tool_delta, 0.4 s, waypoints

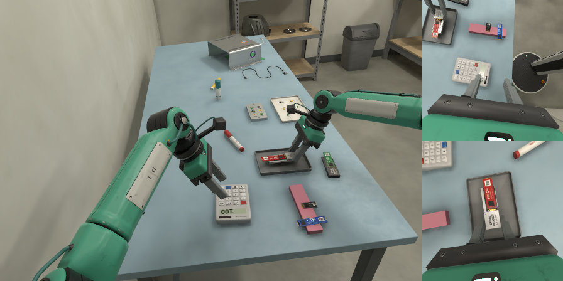R 226 648 770, -43 90 -4, -7 1 100, 34. L -18 523 521, 49 87 -2, 1 -3 -100, 52. Camera 682, -5 59 80, 100 8 0

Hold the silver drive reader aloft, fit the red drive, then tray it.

R497500508500500500466 L501500500500500500500
